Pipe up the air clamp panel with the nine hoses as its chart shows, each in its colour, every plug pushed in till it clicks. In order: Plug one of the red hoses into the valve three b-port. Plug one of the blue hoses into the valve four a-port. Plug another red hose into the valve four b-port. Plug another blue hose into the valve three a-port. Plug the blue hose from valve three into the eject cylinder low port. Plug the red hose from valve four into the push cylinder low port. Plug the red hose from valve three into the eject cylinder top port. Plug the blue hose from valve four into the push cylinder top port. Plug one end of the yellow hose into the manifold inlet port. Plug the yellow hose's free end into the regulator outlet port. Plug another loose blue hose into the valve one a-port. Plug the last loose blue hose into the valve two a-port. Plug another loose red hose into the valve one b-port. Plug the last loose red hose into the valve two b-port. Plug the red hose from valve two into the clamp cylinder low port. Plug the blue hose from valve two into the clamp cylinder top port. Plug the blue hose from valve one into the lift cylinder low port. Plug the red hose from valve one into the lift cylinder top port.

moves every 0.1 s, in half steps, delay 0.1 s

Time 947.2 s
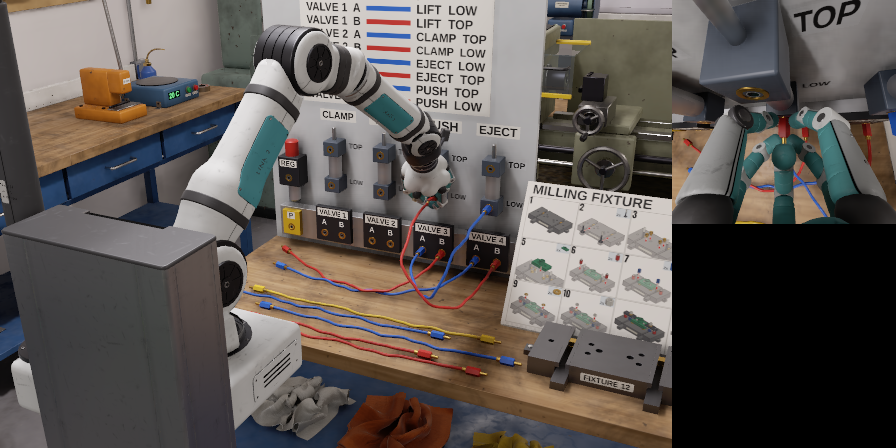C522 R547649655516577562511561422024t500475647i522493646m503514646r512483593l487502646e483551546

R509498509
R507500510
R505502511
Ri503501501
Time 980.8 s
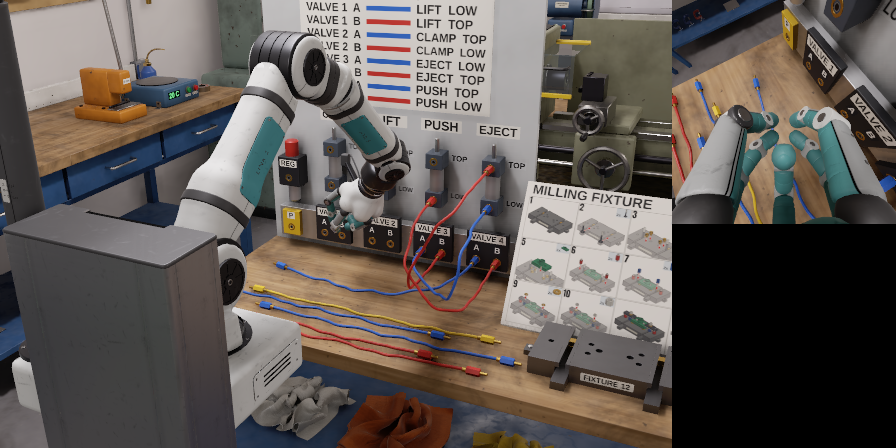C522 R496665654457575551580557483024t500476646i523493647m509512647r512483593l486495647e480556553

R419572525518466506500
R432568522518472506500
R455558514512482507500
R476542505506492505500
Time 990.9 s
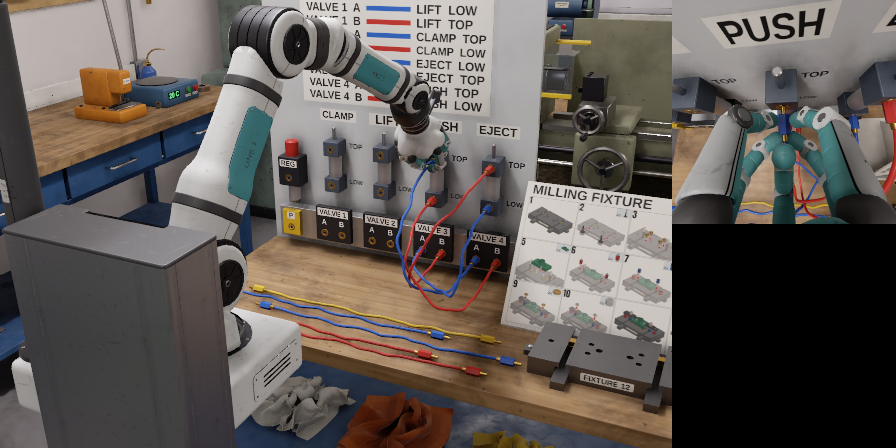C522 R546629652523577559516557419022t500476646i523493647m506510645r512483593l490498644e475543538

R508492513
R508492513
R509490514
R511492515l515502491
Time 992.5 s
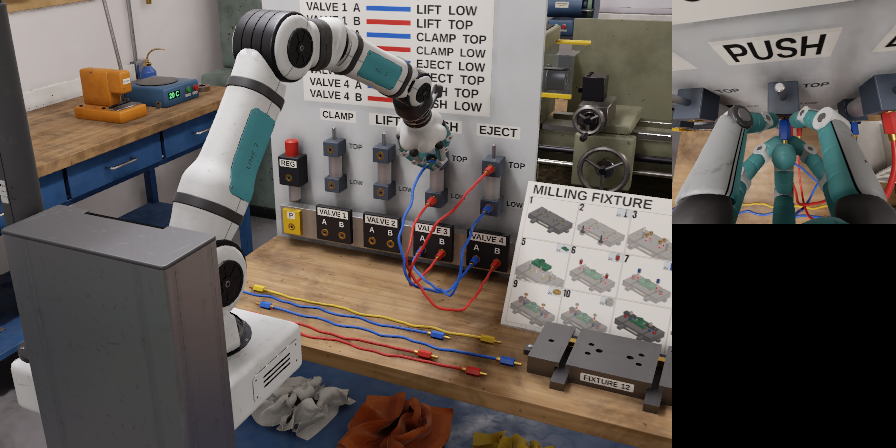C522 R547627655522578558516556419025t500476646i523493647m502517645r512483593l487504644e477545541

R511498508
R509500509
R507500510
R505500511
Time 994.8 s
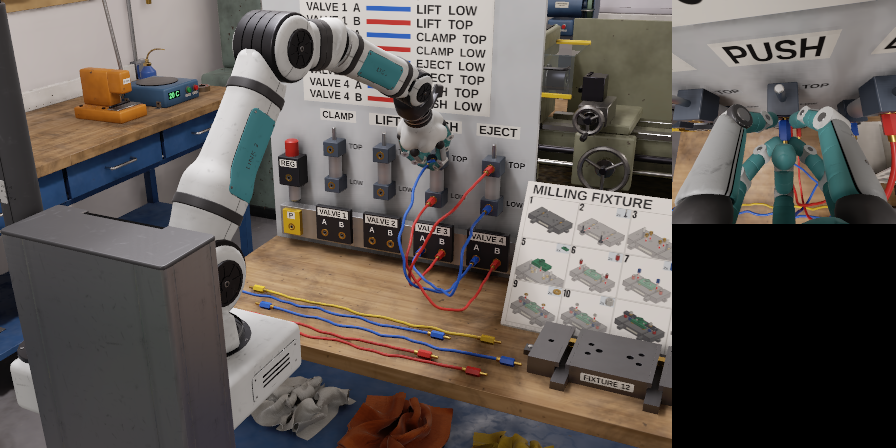C522 R547627655522578558516556419026t500475646i523492646m501517645r512483593l486505644e477545541

R505502514t500502500
R505500514t500503500i500500501
R506496512t500505499
Rt500505499i500499502
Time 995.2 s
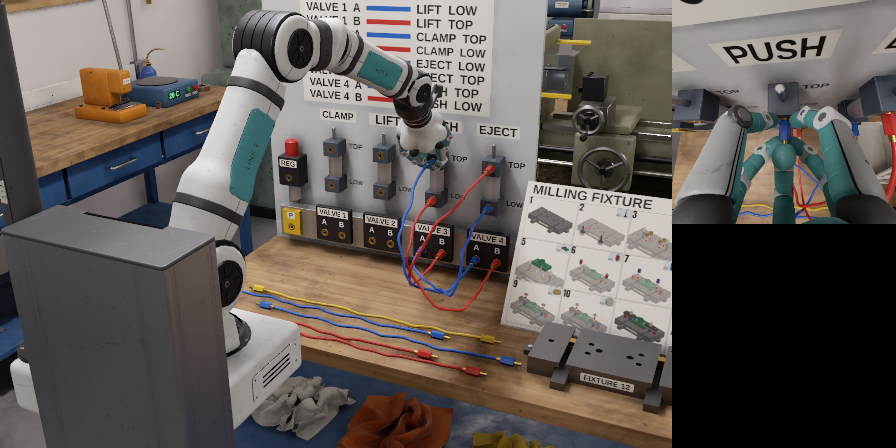C522 R547627655523578559516556419026t500476646i523493646m502517646r512483593l486505644e477545541

Rt500504499i501499502
Rt500499500i502498502
hold
R506498509
R503502502
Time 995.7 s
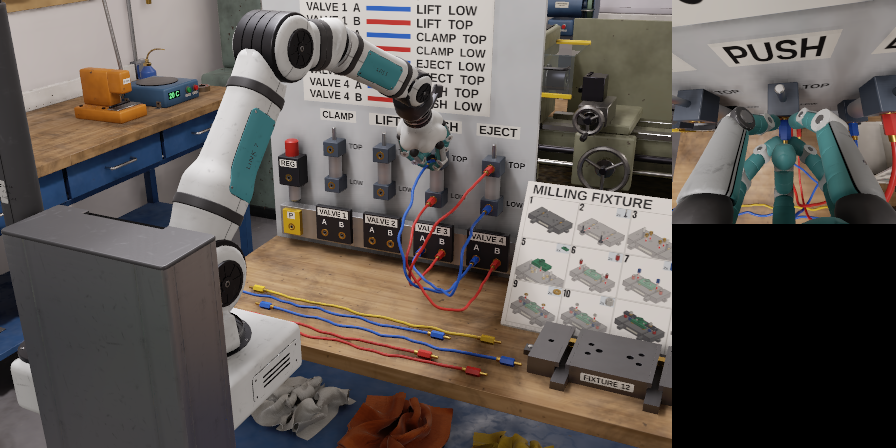C522 R547627655523578558516556419024t500478646i521493647m502517646r512483593l487504644e477545541

R499506494
R497506490t500497501i502500499
R497506490m492486491l514504491
R498502493m490489492l512507492
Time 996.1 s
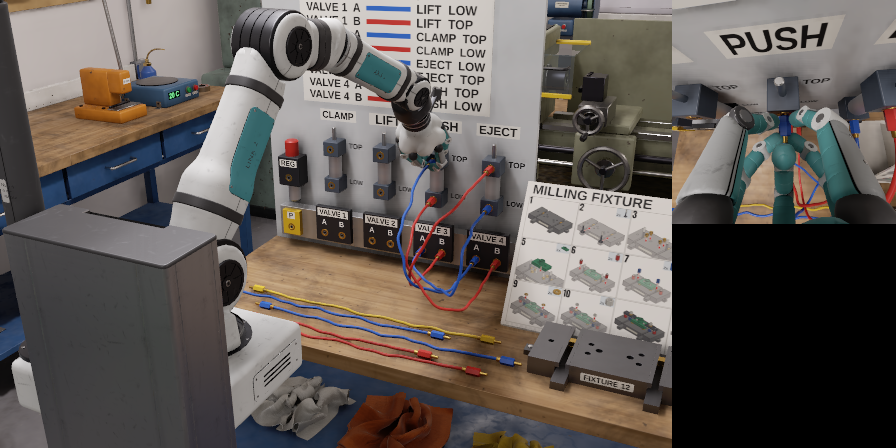C522 R546628654523578559516556419022t500477646i523492647m506512645r512483593l490499644e476544540

Rl511508492
Rm489491492
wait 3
Rm502503500l492498500
Rm503505500
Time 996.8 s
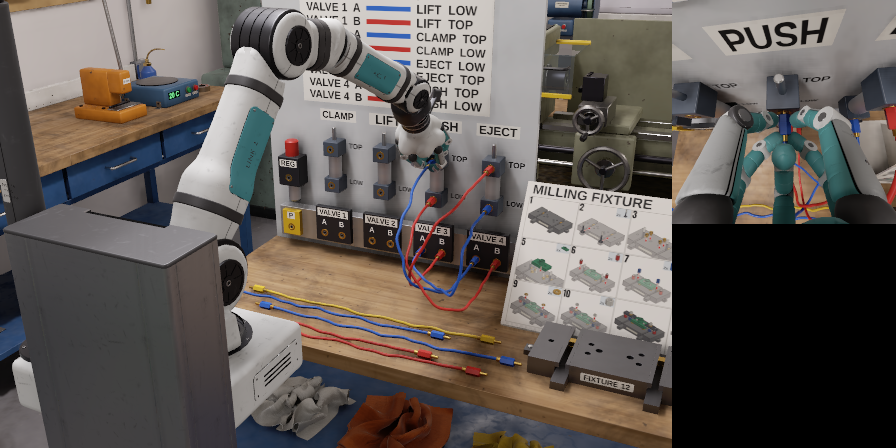C522 R546629654523577559517557419023t500475647i524493646m506511645r512483593l491498644e476544539

Rm504506500l492498500
Rm503504500l494498500
Rm500499501l500499502
Rm499496501l504500502
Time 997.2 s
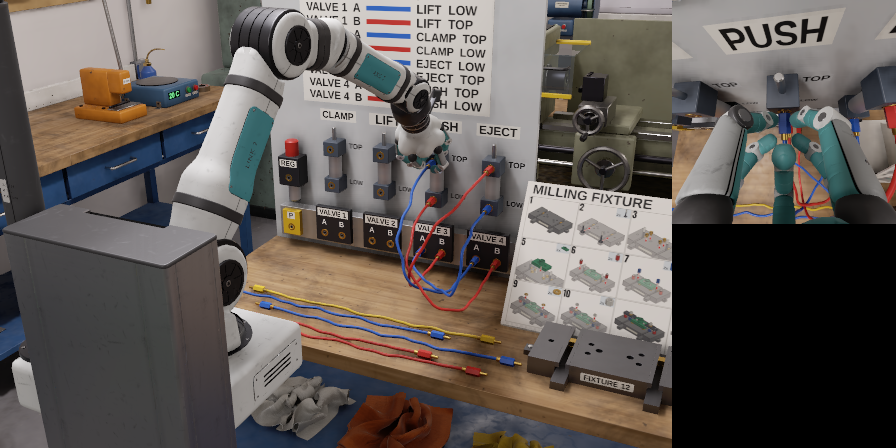C522 R546629654523577559516557419027t500475647i524493646m510516645r512483593l482496644e476544539

Rl506500501
Rm499497500l503500501
hold
Rl500500501
hold
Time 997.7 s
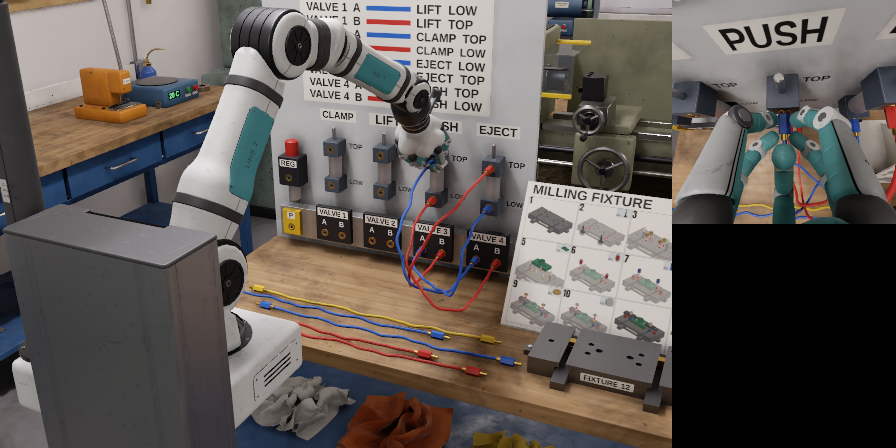C522 R546629654523577559516557419024t500475647i524493646m508512646r512483593l486496647e476544539

hold
hold
R499500492
R497500488
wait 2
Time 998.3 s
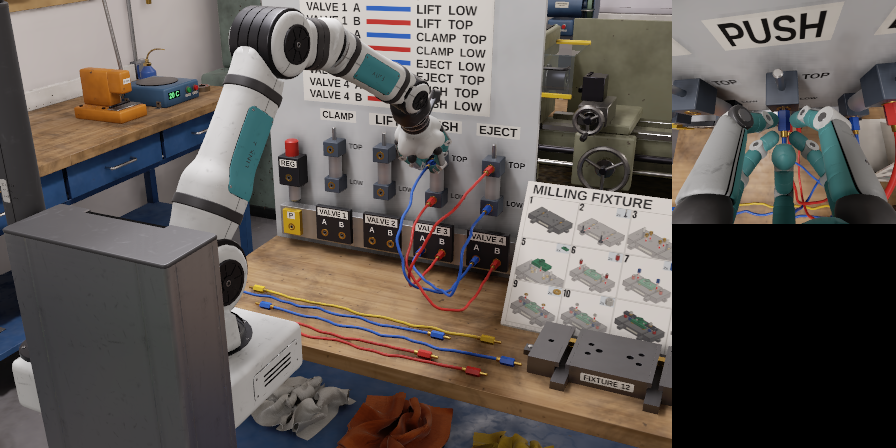C522 R546629653523577559517557419024t500475647i524493646m508512646r512483593l486496647e475543539

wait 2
R501498496
hold
Rt500502500i498501500m494492497l511503496
hold
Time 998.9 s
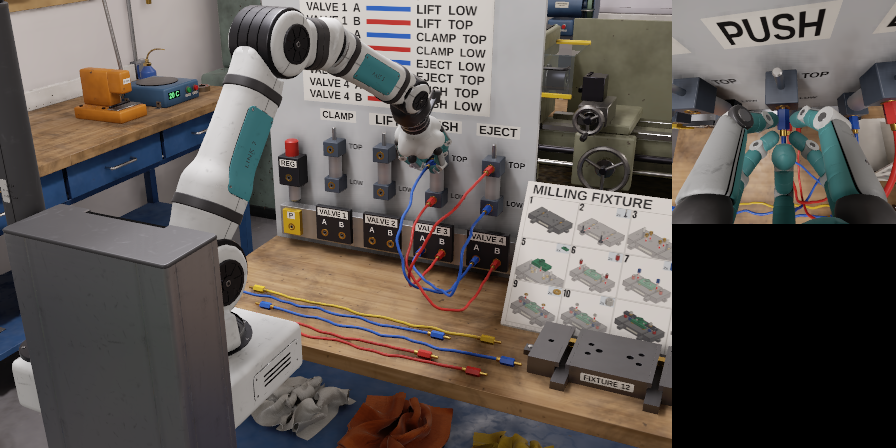C522 R546629652523577559517557419024t500475647i524493646m508512646r512483593l486496647e475543538

Rt500502500m494491497l510503496
Ri499500500m494491496l512504495
Rm494490495l512504494
Rm493489494
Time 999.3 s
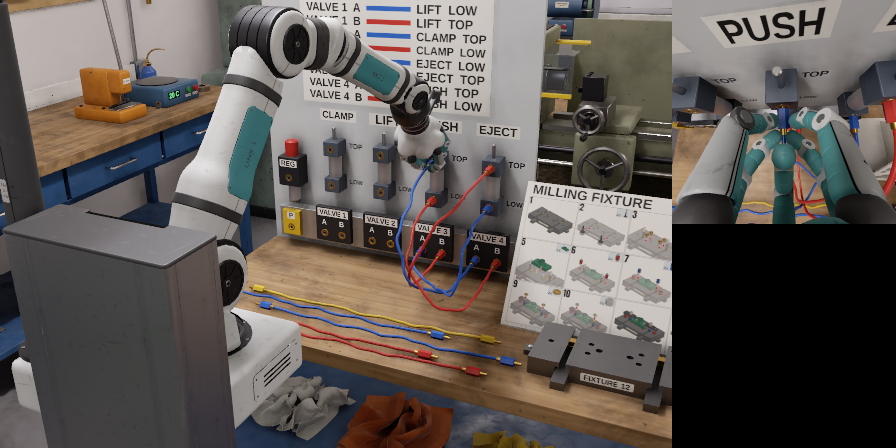C522 R545629652523577559516557419020t500477647i522493646m506508646r512483593l490496647e475543538

hold
Rl512505493
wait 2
R504494505
R506490509
R509488511
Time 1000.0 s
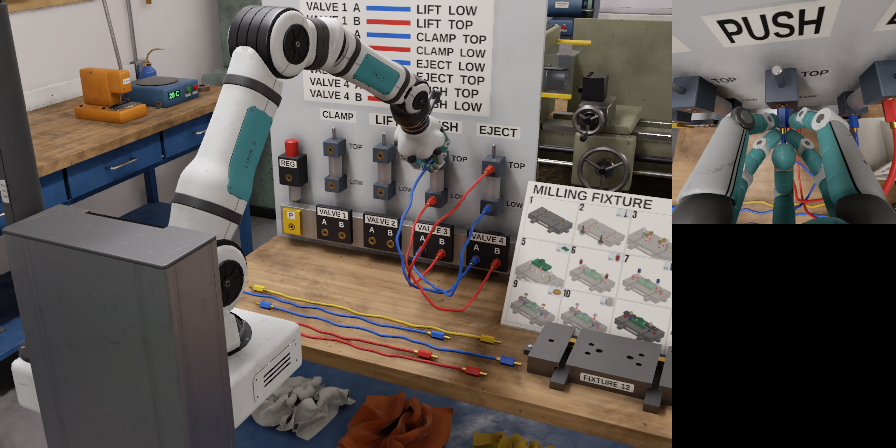C522 R546629652523578559516556419019t500478647i522493647m505508647r512483593l490496648e475543538

R511488515
R511490515
R511490515
R511492515m495485492l515501492
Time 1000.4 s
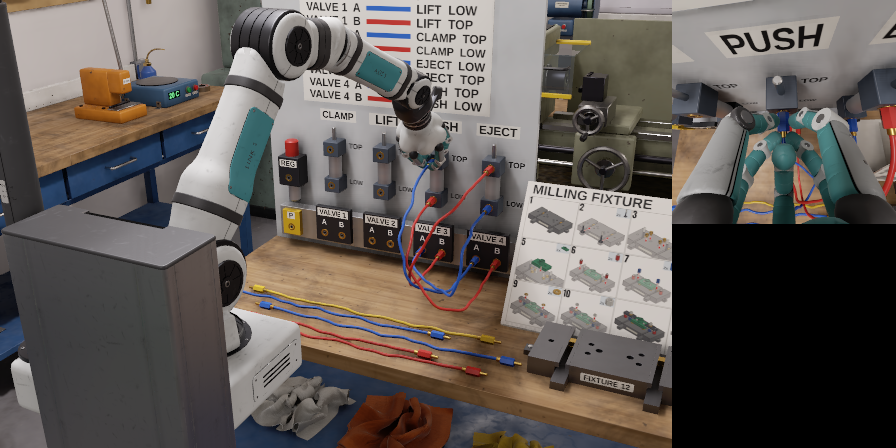C522 R546627654523578558516556419021t500478647i522493647m503511648r512483593l488500648e476544540

R507496510m494489493l513500493
Rm495488493
Rl513498493
hold
hold
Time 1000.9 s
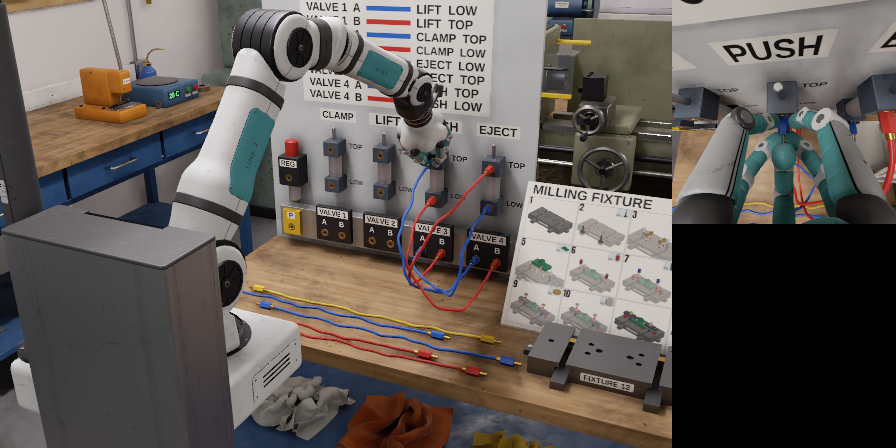C522 R547626655522578558516556419020t500478647i522493647m503510648r512483593l489501647e477545540

R503502502
R499506494
R496508492
R496506492
R498502493
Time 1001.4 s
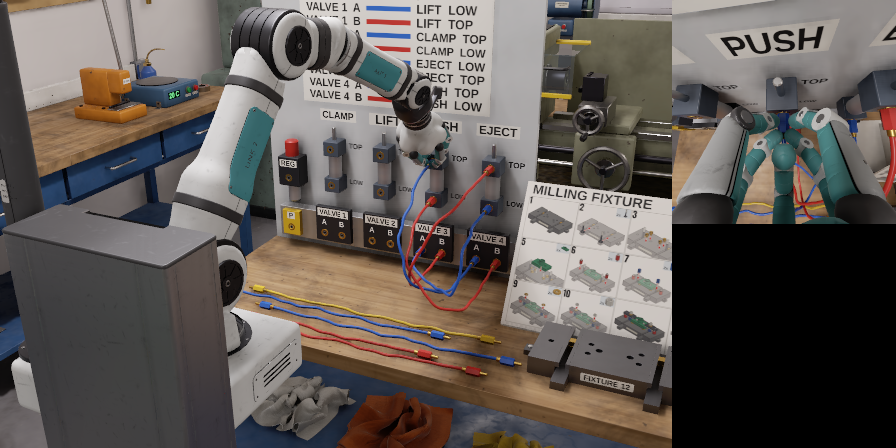C522 R546627654523578559516556419018t500478647i522493647m506505647r512483593l492496646e476544539

hold
Rm491494494l508505495
hold
Rt500498500i502499500m504506501l493498501
Rm505506501l492497501
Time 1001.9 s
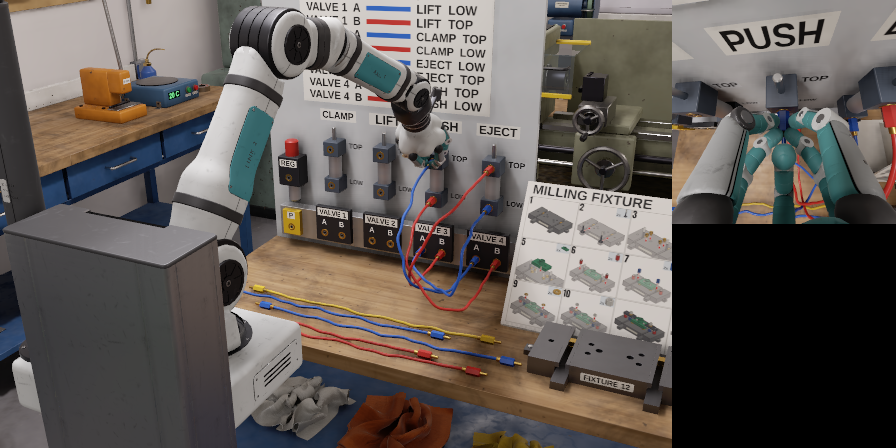C522 R546628653523577559517557419018t500477647i522493647m507504647r512483593l493495646e476543539

Rm505506501
Rm504506500l494499500
Rm499503500l499502500
Rm497502500
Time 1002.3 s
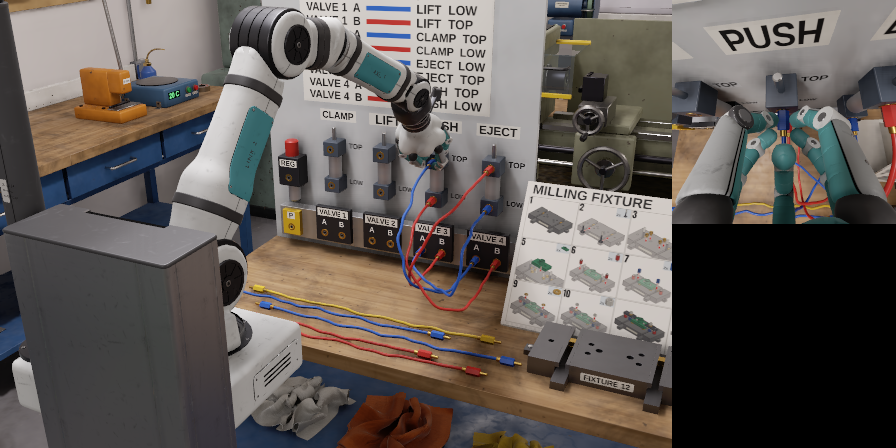C522 R546628653523577559516557419025t500476647i523492647m512510647r512483593l485492646e476543539

Rl501502500
Rl501502500
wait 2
R501502498
R500506500
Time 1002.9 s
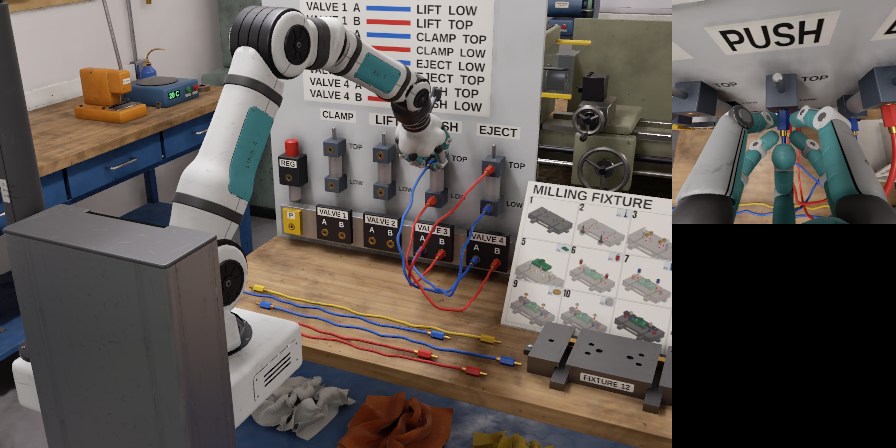C522 R546628653523577559516557419024t500476647i524492647m509512647r512483593l486495647e475543539

R500504500
hold
hold
Rt500502500i498501500m494492497l509503498
Rm493491496l510503496
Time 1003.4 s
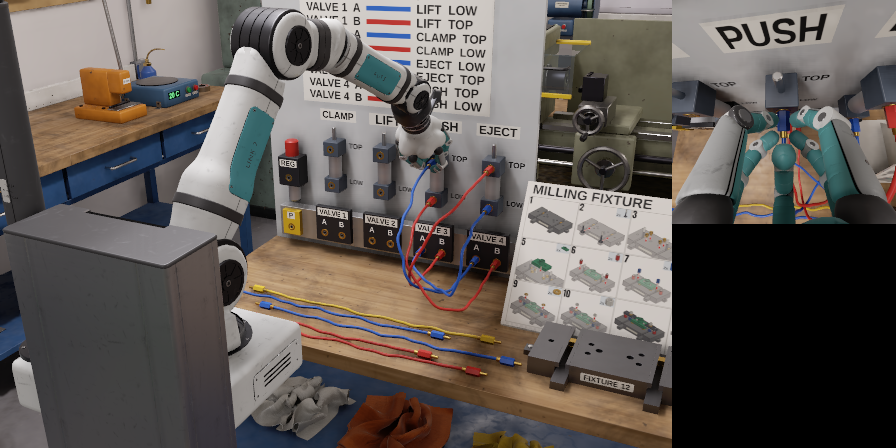C522 R546629654523577559516557419024t500476647i524492647m509512647r512483593l486496647e476544539

Rl510503496
Rm491490493l513505493
R501498498m491490493
hold
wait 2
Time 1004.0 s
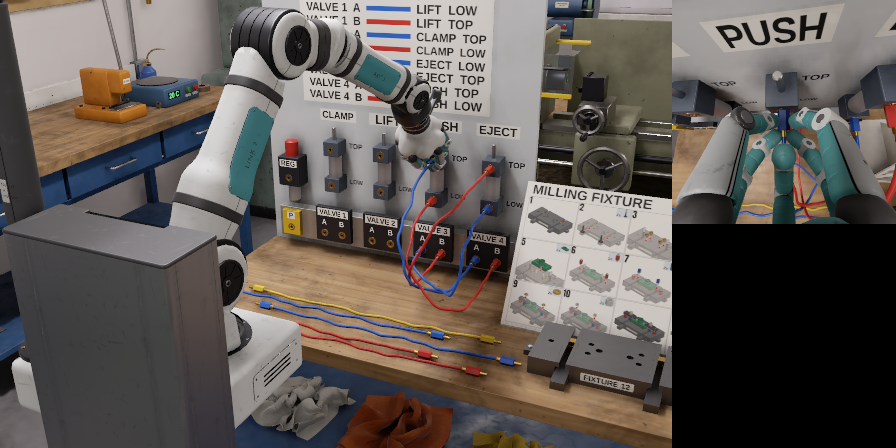C522 R546629653523577559516557419020t500478647i522493647m507508647r512483593l490496647e476544539

hold
R505494504
R507490508
R507490510
hold
R503496502
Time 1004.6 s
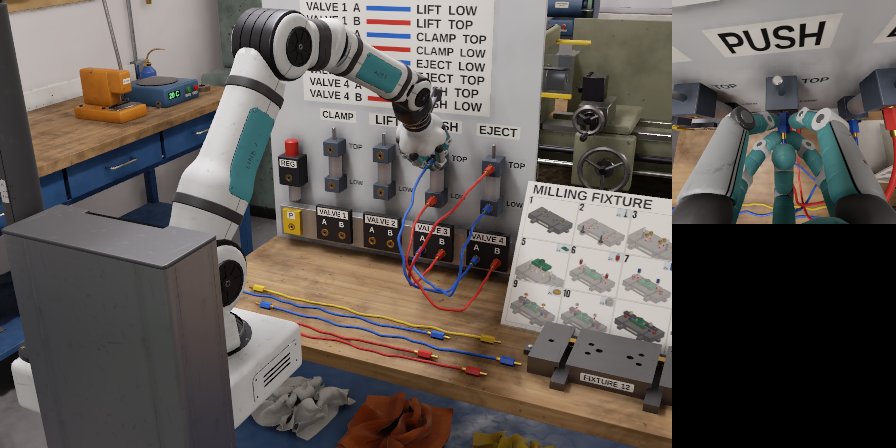C522 R547628654523578559516556419020t500478647i522493647m505510647r512483593l489499647e476544540

R500500497
R497502490
R495502489
R497500490
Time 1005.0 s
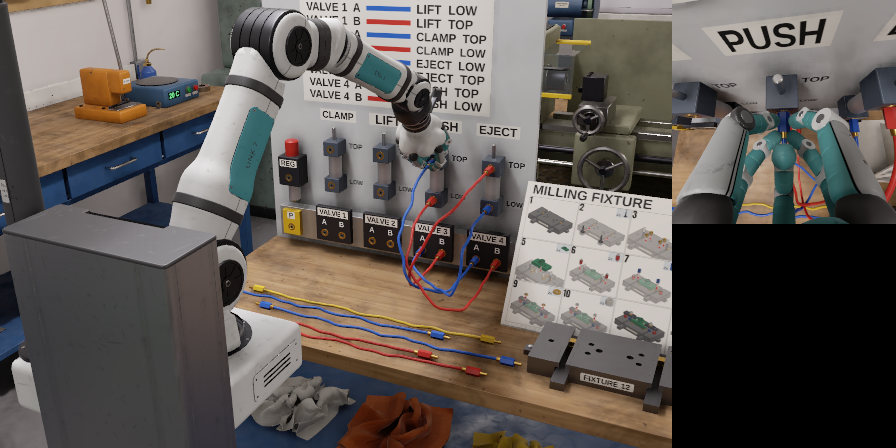C522 R546628653523578559516556419020t500478647i522493647m506508647r512483593l490497647e476544539

hold
hold
hold
Rt500498500i502499500m505507501l496499500
Rl495498500
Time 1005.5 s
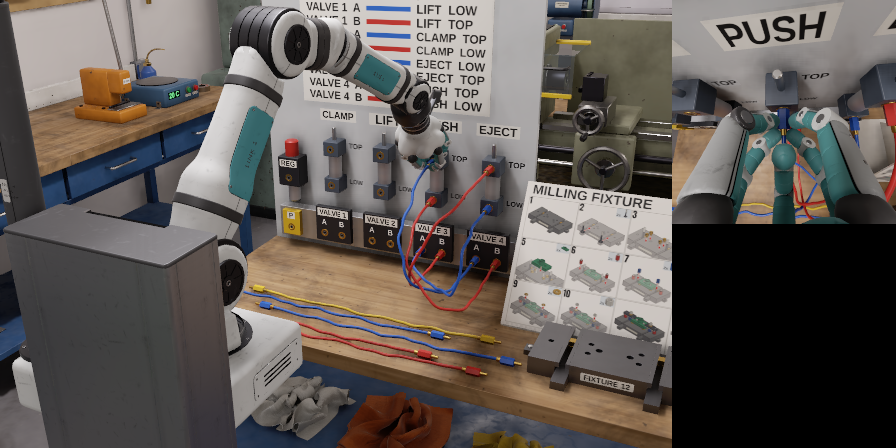C522 R546629653523577559517557419020t500478647i522493647m508506647r512483593l491495647e475543539

Rl493498500
Rm502503500l496499500
Rm498500499l500501500
Rm497499499l501502500
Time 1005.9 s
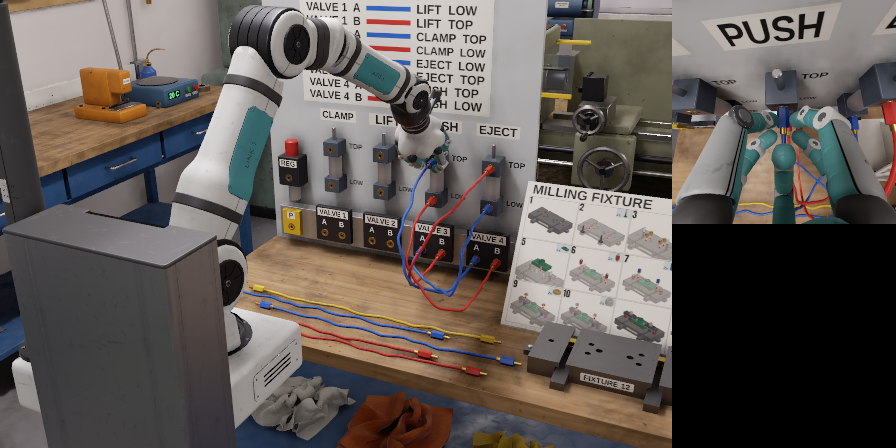C522 R546629653523577559516557419026t500476647i523492647m512513647r512483593l485493647e475543538

Rm497499500
Rm498499500
Rl500501500
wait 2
R499490494
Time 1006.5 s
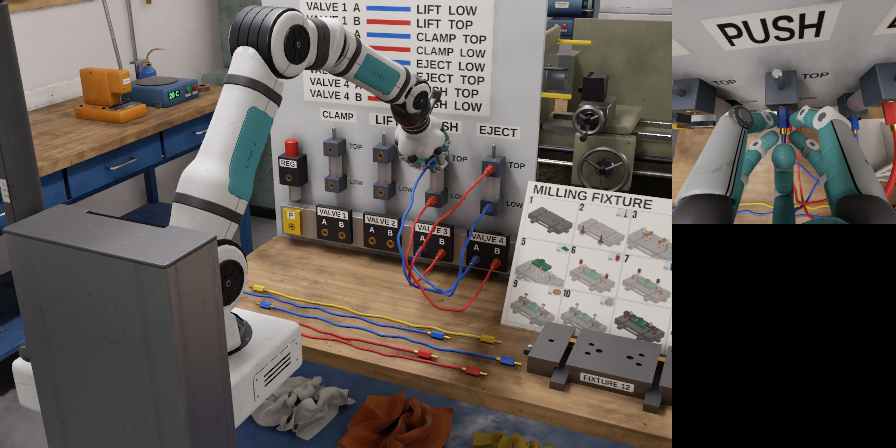C522 R546629653523577559516557419024t500476647i524492647m509512647r512483593l486495647e475543539

R497482488
R495468479
R489462475500498500500
R470484470494484498500
